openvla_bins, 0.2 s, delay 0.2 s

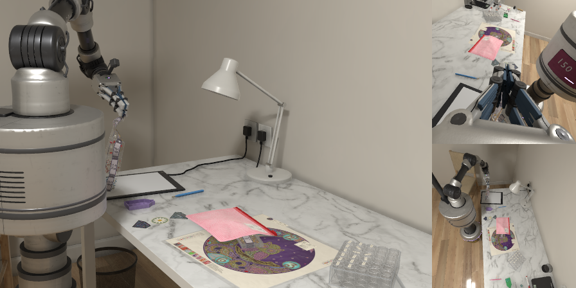R -308 -121 1855, 51 65 -57, -81 13 -58, 1. Camera 631, 2 -97 -24

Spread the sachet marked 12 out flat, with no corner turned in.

133 132 136 128 126 128 3
